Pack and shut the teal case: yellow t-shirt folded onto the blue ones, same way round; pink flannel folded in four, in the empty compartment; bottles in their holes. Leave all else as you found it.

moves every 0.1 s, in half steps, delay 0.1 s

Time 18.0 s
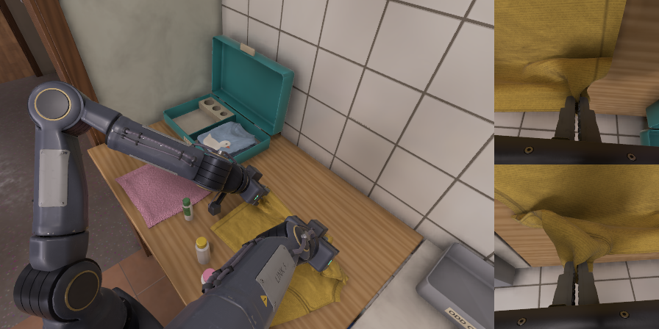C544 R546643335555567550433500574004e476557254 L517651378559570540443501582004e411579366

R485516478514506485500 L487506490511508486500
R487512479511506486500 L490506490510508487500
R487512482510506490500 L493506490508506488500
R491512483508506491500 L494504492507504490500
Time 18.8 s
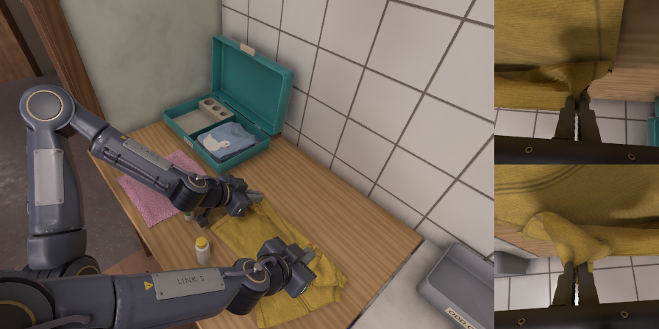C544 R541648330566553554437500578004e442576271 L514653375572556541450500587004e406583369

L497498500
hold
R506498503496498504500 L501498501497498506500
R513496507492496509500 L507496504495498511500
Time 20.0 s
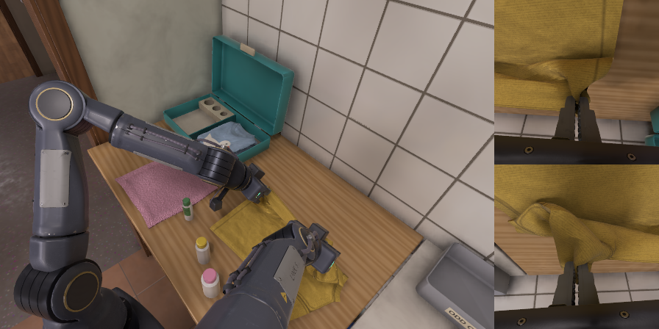C544 R550647338545576546428502569004e502558250 L520651380551579534443501582004e417580367

R523498522479488519500 L515502514485492525500
R523502522478486520500 L515502514484494523500
R523506522479486519500 L515504514486494520500
R523508522481486515500 L515506514486494517500
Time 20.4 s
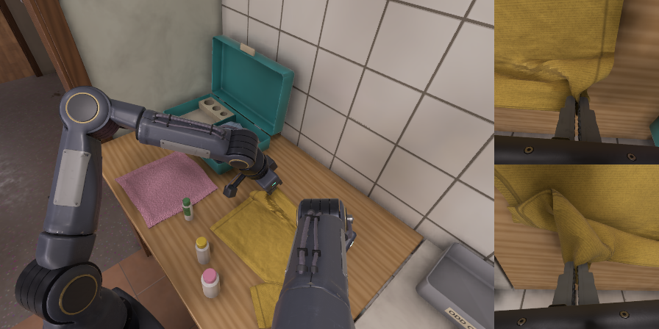C544 R555647343529589536421501561004e515565255 L523652383534590526439500579004e427586371

R522514521481486512500 L515508514486496517500
R522518521479488511500 L516512515486496517500
R523524519482488510500 L517516514488496516500
R522526518482488510500 L515518514489496514500
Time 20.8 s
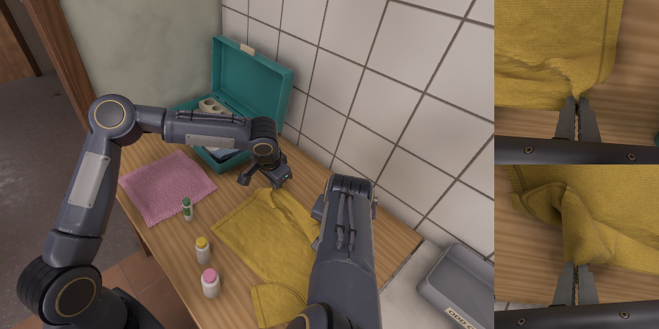C544 R560651348517595524415501553004e523574265 L527655387521596517436501577004e438592373

R519528515483488509500 L512520511490498513500
R517528516483490509500 L512520511490498513500
R516528515486490509500 L512518511490496513500
R513526512487490507500 L510518510492496512500
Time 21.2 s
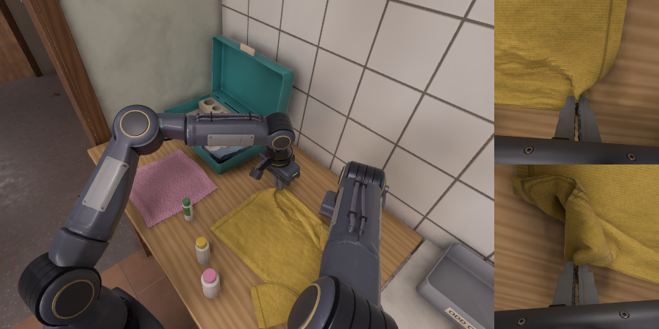C544 R565658352507599513411501546004e528586275 L530660389511599509435500576004e447599373

R513524510489492506500 L509516508493498510500
R510520507490494505500 L506512505495498509500
R506510503 L503506503
R500502500497500500500
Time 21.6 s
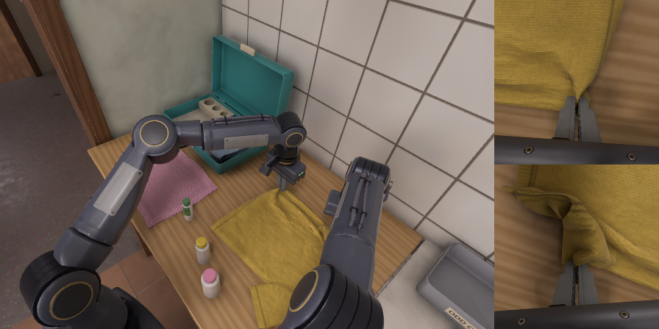C544 R567663354502600505409500541004e530595282 L532663391504600503433500574004e453603372

L499498499
hold
hold
R500498497500498500536 L499498499500500500536
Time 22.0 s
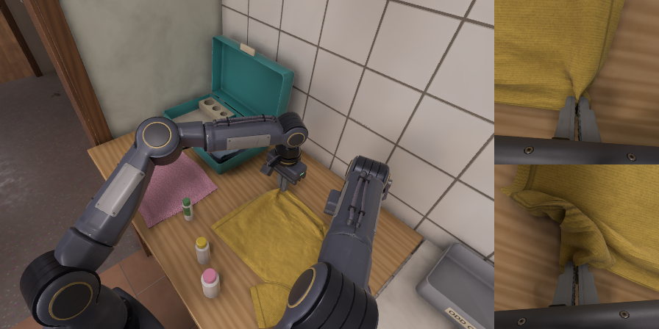C544 R567663355502600505409500541004e530595282 L532663391504600504433500574004e453603372

hold
R498498496500500500500
hold
hold
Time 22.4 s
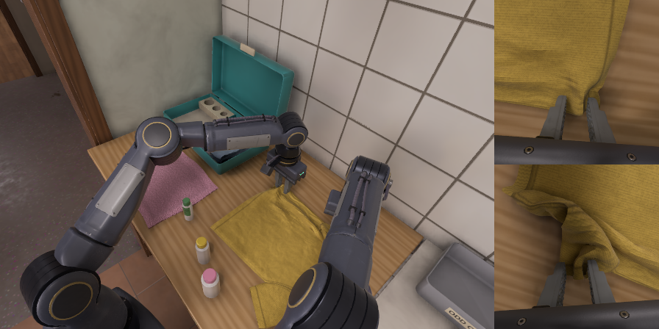C544 R567663354502600505409500541040e530595282 L532663391504600504433500574040e453603372

hold
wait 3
R499492499500498500500 L497492497500502500500
R499484499500496500500 L497486497500506500500
R497478497500494500500 L500482497500508500500
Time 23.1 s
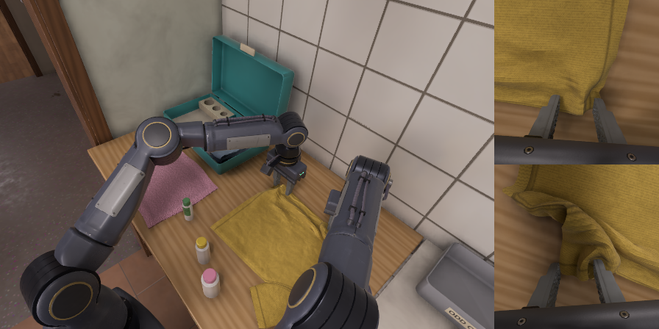C544 R567662354502600505408500540040e529595282 L532662391504600503434500575040e453603372

R498476496500492500500 L500480497500510500500e506506500
R498476496500492500500 L498478496499510501500
R497476497500492500500 L497478497499510501500
R497478497499490501500 L497478497500512500500
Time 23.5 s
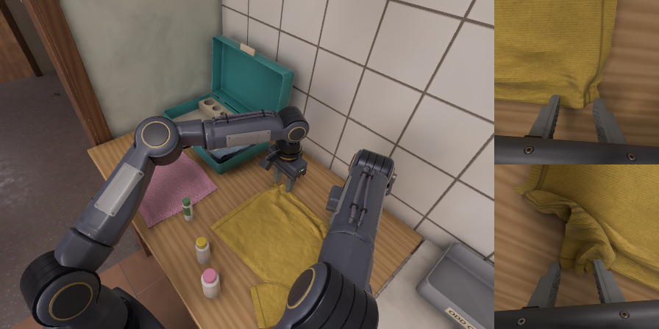C544 R567657354502600505406500534040e529594282 L532658391503600502440500580040e454602371

R498480496497488500500 L499480499500514500500
R498486496499484499500 L500486497499518501500
R499490499500478500500 L498490496499524501500
R498492496500472500500 L497492497501530501500
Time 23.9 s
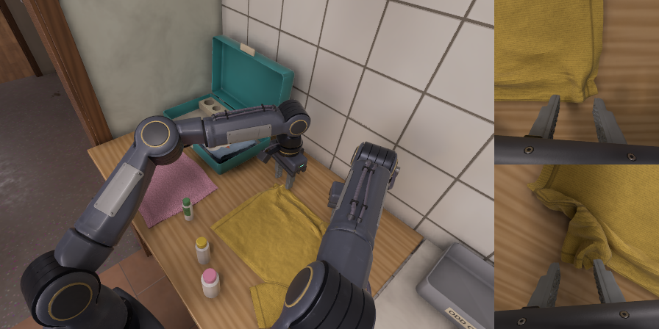C544 R567653354501600504403500524040e529595283 L532655391503600501450500587040e454602371

R498494496500468500500 L499492499501532501500
R498492496500468500500 L497492497500534500500
R498494496499468499500 L497492497500536500500
R498494496499466499500 L496494499500536500500
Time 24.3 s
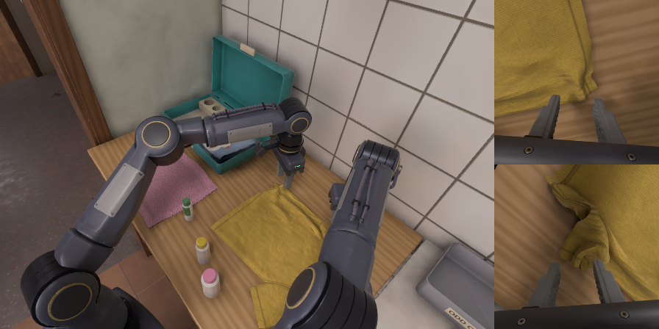C544 R567652354500600503400500501040e529595282 L532653391503600501473500596040e454602371

R498492496499464499500 L499494499500536500500
R498494496499466499500 L497494500501536501500
R498494496500466500500 L497494497500536503500e508510500
R498496496500464500500 L496494499500536503500
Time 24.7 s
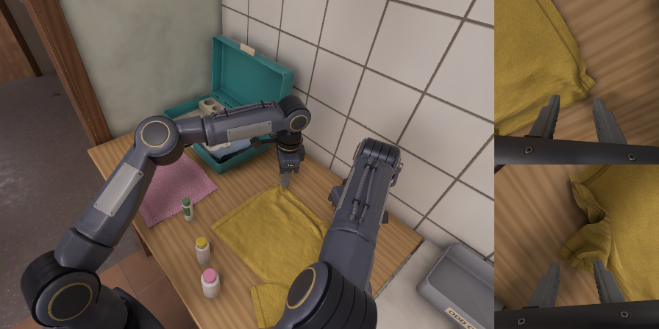C544 R567651353500600502403501474040e529595283 L531652391502600501501499600040e455602371

R498496496500466500500 L497496500500534500500
R498496496499466499500 L497496500500534500500
R500496494499468499500 L496496499500534500500
R498496496500470500500 L496496499500532500500
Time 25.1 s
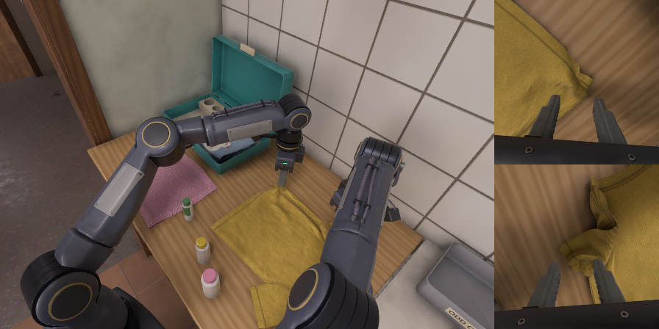C544 R567650353500600502414501450040e530596282 L531652391501600500528500596040e455603371

R498496496500470500500 L497496500501532501500
R500496494499470499500 L497496500501530501500
R500498494499472499500 L496498499500530500500
R498498496500474500500 L496498499500526500500e504510504
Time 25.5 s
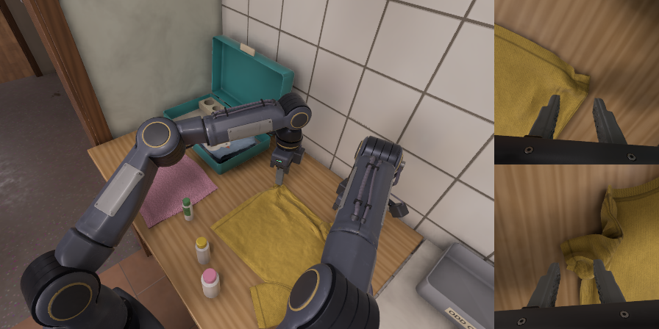C544 R567650352500600501428501431040e530596282 L530651392501600500550500587040e454603371

R498498496500476500500 L497496500500524500500
R498498496500478500500 L497498500501524501500
R498498496500480500500 L497498500501522501500
R500498494499482499500 L499498499500518500500
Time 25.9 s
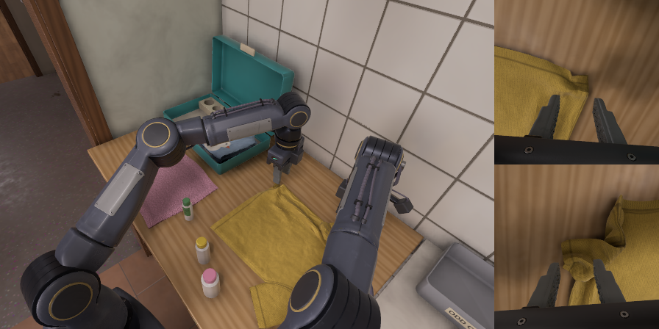C544 R567650352500600501441501419040e530596282 L530651392500600500566500576040e455604372

R500500494499486499500 L499498499500514500500
R498500496500492500500 L497498497500508500500
hold
L499498499
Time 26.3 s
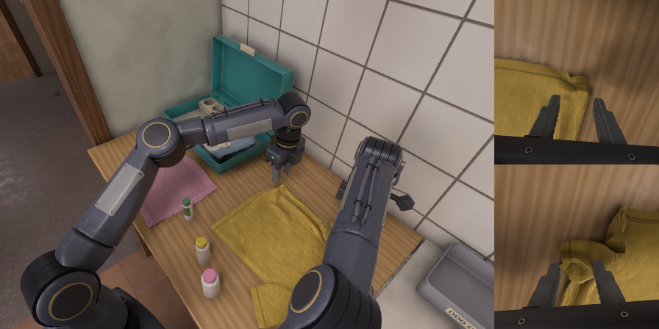C544 R567650352500600500449500414040e530596282 L530651392500600500572500570040e455604372

R499498499
hold
hold
R501508501500502500488 L500506503500500500488
R504516507499504501500 L502514507499500501500
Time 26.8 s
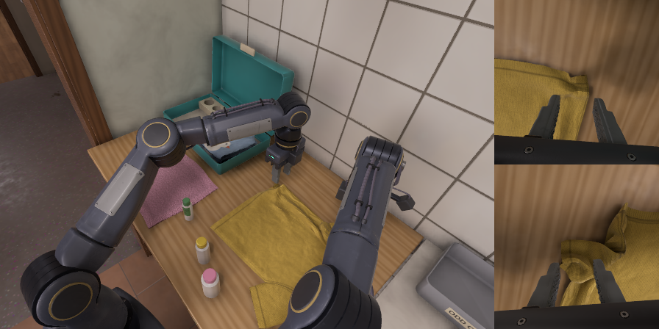C544 R567650352500600500448500415040e530597283 L530652393500600500572500570040e455604372

R506524508499506501500 L503522508
R506530508499508501500 L503528508497500503500
R506534505500510500500 L502530507
R503536503500508500500 L500530503499500501500
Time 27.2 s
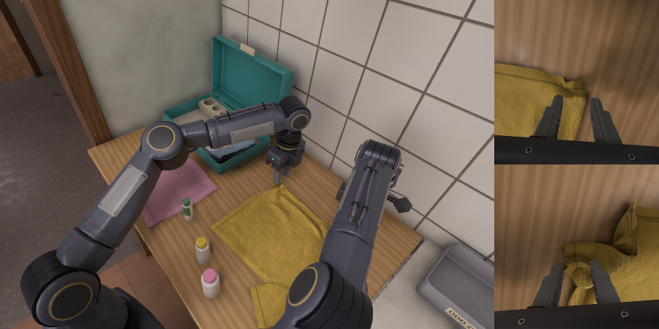C544 R569657354499600499443499418028e531603286 L531658395498600498572503570028e457608372

R500534500500506500500 L499530501
R499532499 L499528499
R499528499500500500500 L497526497
R497520497 L499518499
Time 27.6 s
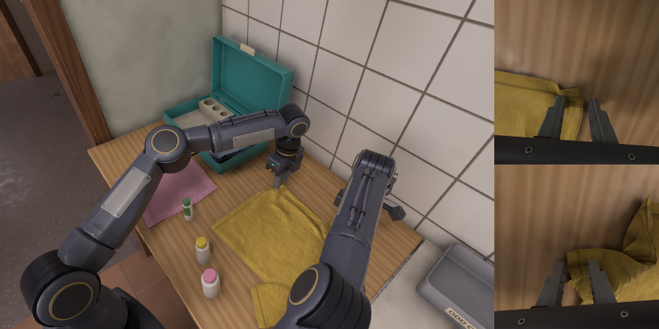C544 R569663355499600499441498419028e532605286 L531664395498600498572503570028e457610373

R497510497 L499510499
R500502497
hold
hold
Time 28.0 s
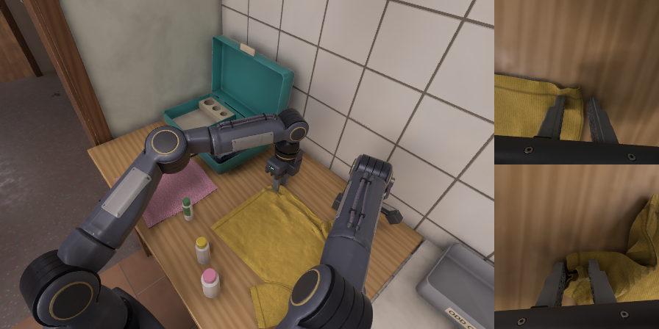C544 R569666355499600499441498419028e532605286 L530665395498600498572503570028e457611373

hold
hold
hold
L500502497
R500504497
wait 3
R500502497500500500497 L500502497500502500497
R500502497500500500496
R500502497499500499508 L499502499500500500500
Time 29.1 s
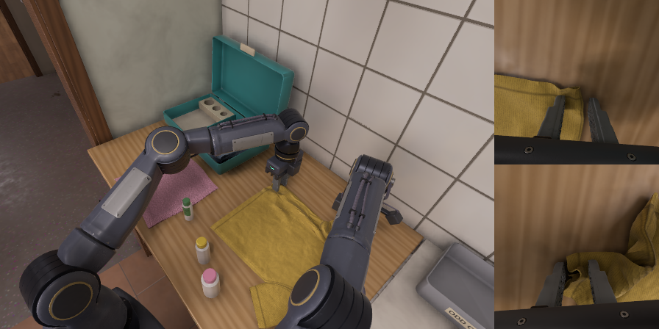C544 R569666355498600499441498419028e532605286 L531665395498600498572503569028e457611373

hold
R499502499501500499497 L499502499500500500497
hold
R499502499500500500500 L501502499500500500497
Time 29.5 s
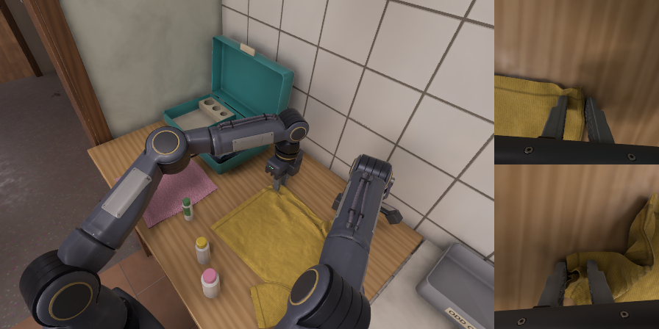C544 R569666355499600499441498419026e532605286 L530665395497600497572504569022e457611373

Le504512501
R499502499500500500497 L499502499501500499497
hold
R499504499500500500497 L499502499500500500497
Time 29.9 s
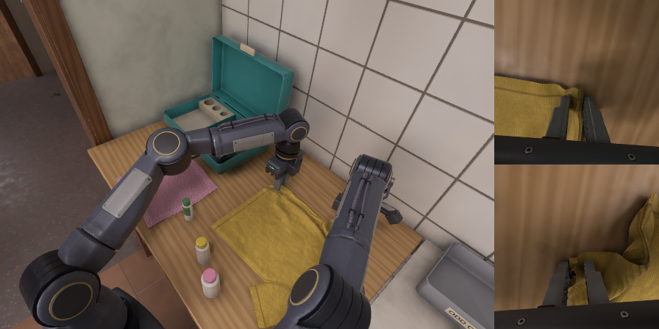C544 R569666355499600498441498419018e532605287 L530665395498600497572503569016e457612374

hold
R499502499501500499497 L500504500501500501497
hold
R501504499500500500497 L500502500501498499497
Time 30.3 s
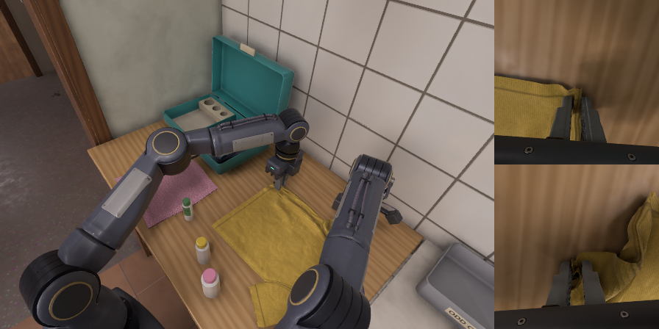C544 R569666355499600499441498419013e532605286 L530665395497600498572504569011e458612373

hold
R499502499500500500497 L499504499500500500497
hold
hold
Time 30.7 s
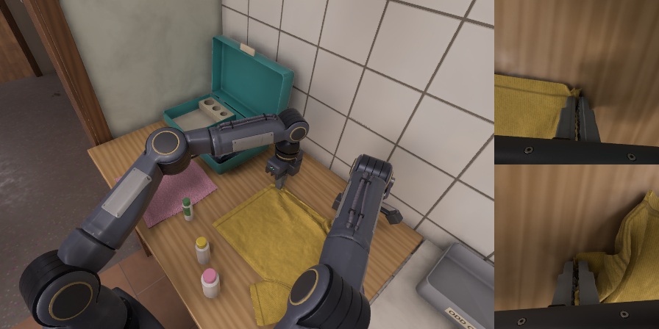C544 R569666355499600498441498419004e532606287 L530665395497600498572504569003e457612374

hold
hold
R499488499501500499497 L499498499501500499500
R500472500503500497500 L499492499503500497500
R499458499504502496500 L499484499503500497500
